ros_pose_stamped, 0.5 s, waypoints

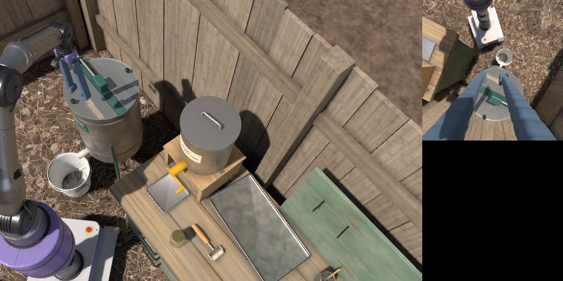R 687 -85 1163, -2 -1 -100, 43 90 -2, 55. Camera -337 -641 2837, 45 -6 -89, 9 -99 11
pose: {position: {x: 0.6871, y: -0.0846, z: 1.1632}, orientation: {x: -0.219, y: -0.976, z: 0.008, w: 0.008}}
gripper: {position: 0.0547}

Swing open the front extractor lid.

pose: {position: {x: 0.7414, y: -0.0110, z: 1.0862}, orientation: {x: -0.282, y: -0.960, z: 0.000, w: 0.004}}
